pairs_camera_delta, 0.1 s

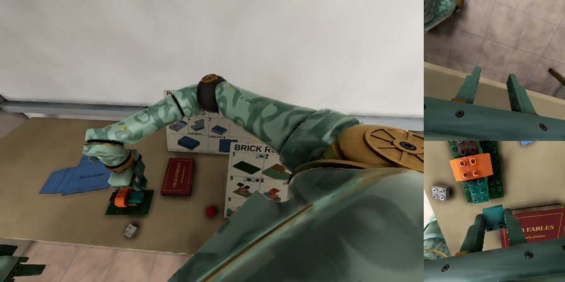R -254 146 495, 0 67 74, -7 -74 67, 30. L -488 343 375, 0 66 75, -100 1 -1, 42. Base. Head -41 49. Camera 593, 0 -66 -75

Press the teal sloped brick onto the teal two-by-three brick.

R: position x=-22 y=+32 z=-5 rotation rx=+0.5 ry=+2.0 rz=+2.2 grip=-10 | L: position x=+0 y=+0 z=+0 | base forward=+0 left=+0 turn_left=+0.0
